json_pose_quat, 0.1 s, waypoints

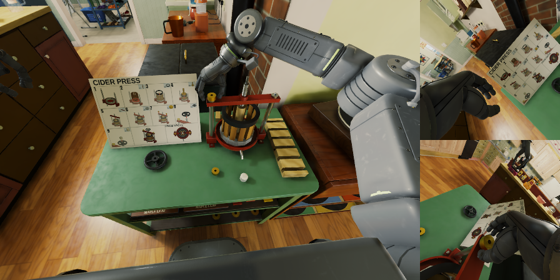R 546 -54 239, 0 0 -100, 0 100 0, 40, tips 13 13 104, 18 66 105, 3 66 105, -11 67 102, -23 68 92. L 481 398 341, 0 0 -100, -98 20 0, 20, tips 12 -23 105, 20 -55 106, 5 -56 105, -8 -33 56, -18 -33 50. Base. Head -6 52. Camera 129 -7 539, 62 -6 -78, -10 -99 0
{"right": {"position": [0.546, -0.054, 0.239], "rotation": [0.001, -0.001, -1.000, -0.001], "gripper": 0.040, "thumb": [0.013, 0.013, 0.104], "index": [0.018, 0.066, 0.105], "middle": [0.003, 0.066, 0.105], "ring": [-0.011, 0.067, 0.102], "little": [-0.023, 0.068, 0.092]}, "left": {"position": [0.481, 0.398, 0.341], "rotation": [0.000, 0.631, -0.776, 0.003], "gripper": 0.020, "thumb": [0.012, -0.023, 0.105], "index": [0.020, -0.055, 0.106], "middle": [0.005, -0.056, 0.105], "ring": [-0.008, -0.033, 0.056], "little": [-0.018, -0.033, 0.050]}, "base": [0.000, 0.000, 0.000], "head": [-0.101, 0.900]}

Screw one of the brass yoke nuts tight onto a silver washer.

{"right": {"position": [0.550, -0.056, 0.239], "rotation": [0.002, -0.003, -1.000, 0.000], "gripper": 0.018, "thumb": [0.013, 0.025, 0.104], "index": [0.018, 0.054, 0.105], "middle": [0.003, 0.053, 0.106], "ring": [-0.011, 0.055, 0.102], "little": [-0.023, 0.058, 0.092]}, "left": {"position": [0.481, 0.399, 0.341], "rotation": [0.000, 0.634, -0.773, 0.002], "thumb": [0.013, -0.022, 0.105], "index": [0.020, -0.054, 0.106], "little": [-0.017, -0.033, 0.050]}, "head": [-0.095, 0.900]}
